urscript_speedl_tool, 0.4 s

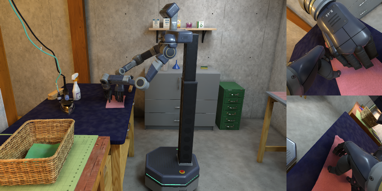R -182 632 1786, 0 100 1, 3 1 -100, 50, tips 15 14 124, 21 79 125, 4 79 125, -12 80 122, -28 82 109. L -281 633 1784, 0 100 -1, 3 -1 -100, 50, tips 15 -14 124, 21 -79 125, 4 -79 125, -13 -80 122, -27 -81 109. Base. Camera 1511, 0 32 95, 100 0 0

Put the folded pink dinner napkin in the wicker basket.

speedl(in_tool([0.000, -0.002, 0.016, 0.00, 0.00, 0.00]), a=5) # right
rq_move(122) # right
set_thumb([0.000, 0.000, 0.000]) # right
set_index([0.000, 0.000, 0.000]) # right
set_middle([0.000, 0.000, 0.000]) # right
set_ring([0.000, 0.000, 0.000]) # right
set_little([0.000, 0.000, 0.000]) # right
speedl(in_tool([0.000, 0.000, 0.013, 0.00, 0.00, 0.00]), a=5) # left
rq_move(122) # left
set_thumb([0.000, 0.000, 0.000]) # left
set_index([0.000, 0.000, 0.000]) # left
set_middle([0.000, 0.000, 0.000]) # left
set_ring([0.000, 0.000, 0.000]) # left
set_little([0.000, 0.000, 0.000]) # left
set_base([0.000, 0.000, 0.000])
